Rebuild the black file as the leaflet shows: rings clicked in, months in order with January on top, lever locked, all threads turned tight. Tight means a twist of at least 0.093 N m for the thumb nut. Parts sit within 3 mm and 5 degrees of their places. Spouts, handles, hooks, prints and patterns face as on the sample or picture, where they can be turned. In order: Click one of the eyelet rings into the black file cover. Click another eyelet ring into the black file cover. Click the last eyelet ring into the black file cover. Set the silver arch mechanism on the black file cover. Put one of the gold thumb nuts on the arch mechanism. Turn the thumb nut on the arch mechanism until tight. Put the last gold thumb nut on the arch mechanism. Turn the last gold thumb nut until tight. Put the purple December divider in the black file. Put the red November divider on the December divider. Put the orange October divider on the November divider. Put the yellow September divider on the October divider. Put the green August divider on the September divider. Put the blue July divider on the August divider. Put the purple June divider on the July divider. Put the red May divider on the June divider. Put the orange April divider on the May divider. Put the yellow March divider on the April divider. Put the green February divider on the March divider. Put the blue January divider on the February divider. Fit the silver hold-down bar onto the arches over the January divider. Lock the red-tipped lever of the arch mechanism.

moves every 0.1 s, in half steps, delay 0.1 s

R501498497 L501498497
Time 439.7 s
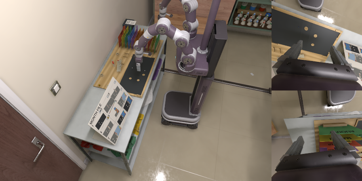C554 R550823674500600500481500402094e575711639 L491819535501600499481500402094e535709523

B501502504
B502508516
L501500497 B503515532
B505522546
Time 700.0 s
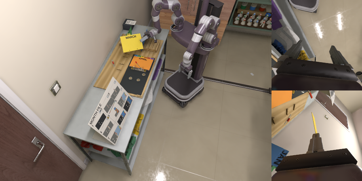C554 R493818614424501435546430445001e536748655 L590847531501600500566500425094e620736564

R507520460473526485500
R512524463473526487500
R520528467473526487500
R524532470473526487500
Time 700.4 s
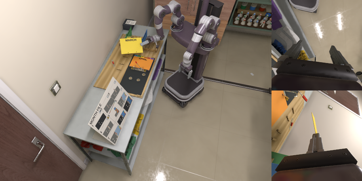C554 R493822607415498448531418452001e539754635 L590847531501600500566500425094e620736564

R531536472473526487500
R536538473475526486500
R543542475475526486500
R546546478475528486500
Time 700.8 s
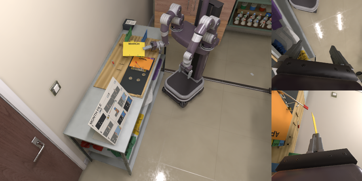C554 R499829601406498465515408464001e551762617 L590847531501600500566500425094e620736564

R550552479475528486500
R552556478476526488500
R551564477478526488500
R547566476480524489500
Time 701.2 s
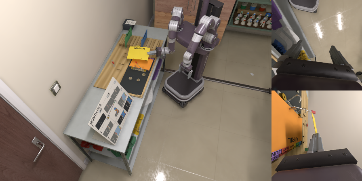C554 R511842595401503487500402482001e567770605 L591848531501600501566500425094e620736564

R532556480485516492500
R514540485493508496500
R502518493
R500504500499500498500
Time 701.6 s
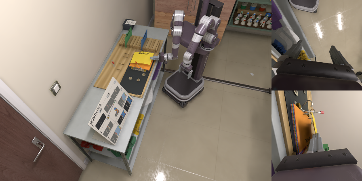C554 R516852591400506497494401491001e575780599 L591848530501600501566500425094e620736564

hold
hold
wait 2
R499498502
R497498505
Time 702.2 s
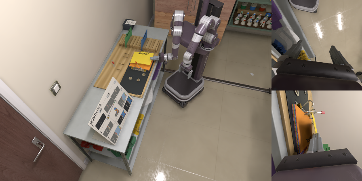C554 R516853591400507497493401491001e575780599 L591848531501600501566500425094e620736564

hold
hold
hold
R495500485
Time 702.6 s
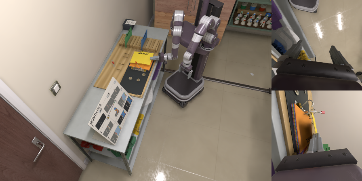C554 R516853591400507497493401491001e575780599 L591848531501600501566500425094e620736564

R491502469
R492502471
R494502479500498500500
R497506490
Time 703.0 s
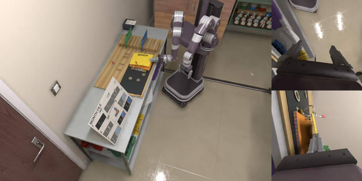C554 R514853586400507497494401491001e574781598 L591848531501600501566500425094e620736564

R499510498
R501512502
R501514502
R501516502
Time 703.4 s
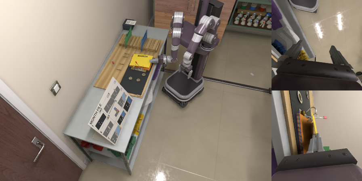C554 R514856585400507496494401491001e574784598 L591848531501600501566500425094e620736564

R501516502
R501518502499500496500
R502516499496500493500
R501510502
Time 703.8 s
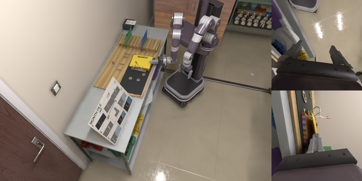C554 R514860585400508496492401491001e574787597 L591848531501600501566500425094e620736564

R501502502
hold
hold
R501498502500500500510
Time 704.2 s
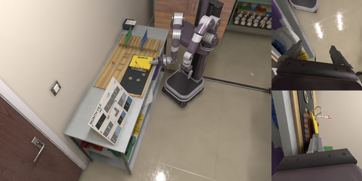C554 R514861585401510496491401492001e574787597 L591848531501600501566500425094e620736564

R501498502500500500509
R503498503
R515498508
R531498512
